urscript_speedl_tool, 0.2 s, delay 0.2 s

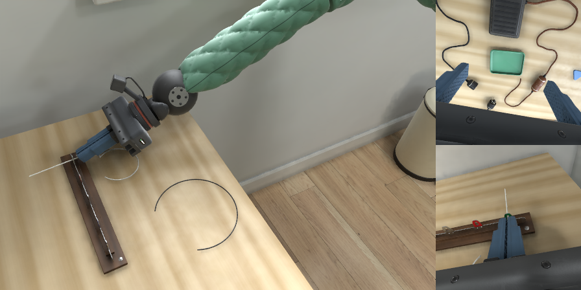R -215 604 511, -80 40 -45, -49 0 87, 1. L 27 386 -109, 0 100 0, -40 0 92, 110. Camera 1416, 5 74 67, 100 -7 0

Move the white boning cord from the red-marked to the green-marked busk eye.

speedl(in_tool([0.001, 0.004, -0.003, 0.02, -0.04, 0.00]), a=5) # right
rq_move(162) # right
speedl(in_tool([0.000, 0.000, 0.000, 0.00, 0.00, 0.00]), a=5) # left
rq_move(0) # left
